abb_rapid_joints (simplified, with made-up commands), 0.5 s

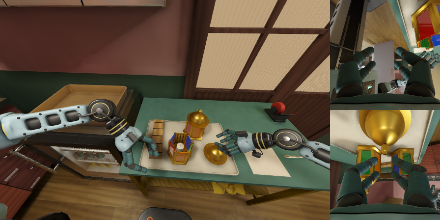R joints 53 91 -72 123 -65 38 38, 420 -230 940, 30 64 -71, -91 43 0, 28, tips 19 -22 131, 19 22 131, -19 22 131, -19 -22 131. L joints 87 67 -91 132 -54 65 27, 282 81 1017, -35 -60 -72, 87 -50 -1, 45, tips 19 31 131, 19 -31 131, -19 -30 131, -19 31 131. Torso joints 705. Base. Camera 134 6 1409, 72 6 -70, 8 -100 0
T_ROB_R: MoveAbsJ [52.7,90.6,-71.9,123.1,-65.1,38.4,38.0], v10, fine, tool0;
T_ROB_R: g_MoveTo 27.6;
T_ROB_R: Set_thumb [18.7,-22.0,131.0];
T_ROB_R: Set_index [18.6,21.8,130.9];
T_ROB_R: Set_middle [-18.6,21.8,130.9];
T_ROB_R: Set_ring [-18.6,-21.7,131.2];
T_ROB_L: MoveAbsJ [87.5,66.9,-90.6,132.2,-54.5,65.3,26.6], v10, fine, tool0;
T_ROB_L: g_MoveTo 45.0;
T_ROB_L: Set_thumb [18.5,30.6,131.2];
T_ROB_L: Set_index [18.6,-30.6,131.0];
T_ROB_L: Set_middle [-18.6,-30.3,130.9];
T_ROB_L: Set_ring [-18.6,30.7,131.2];
Set_torso [704.9];
Set_base [0.0,0.0,0.0];

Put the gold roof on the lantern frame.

T_ROB_R: MoveAbsJ [50.3,88.3,-73.6,120.7,-66.1,35.9,35.8], v60, fine, tool0;
T_ROB_R: Set_thumb [18.7,-21.7,131.4];
T_ROB_R: Set_index [18.6,21.7,131.0];
T_ROB_R: Set_middle [-18.6,22.1,130.8];
T_ROB_R: Set_ring [-18.6,-22.6,130.9];
T_ROB_L: g_MoveTo 45.3;
T_ROB_L: Set_index [18.6,-30.8,130.6];
T_ROB_L: Set_middle [-18.6,-30.4,130.9];
T_ROB_L: Set_ring [-18.6,30.8,131.1];
